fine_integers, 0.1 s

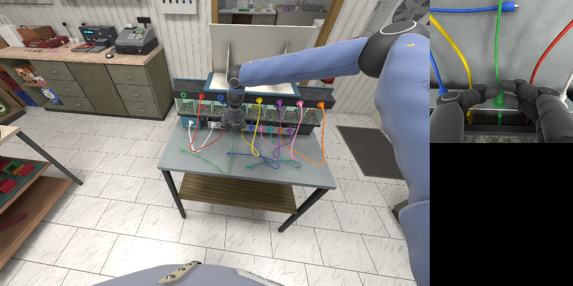R 856 -2 63, 22 -1 -98, 3 100 0, 0, tips 0 -14 161, 15 4 159, -15 13 162. Base. Camera 134 7 707, 68 9 -73, 13 -99 0
85575,-230,6342,483,29193,-21,0,0,-1377,16079,1517,435,15899,-1517,1305,16152,0,0,0

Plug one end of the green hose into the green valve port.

86620,-321,6493,519,29144,-8,0,0,1137,14130,1517,-1101,14836,-1517,-933,14809,-13,-2,-1
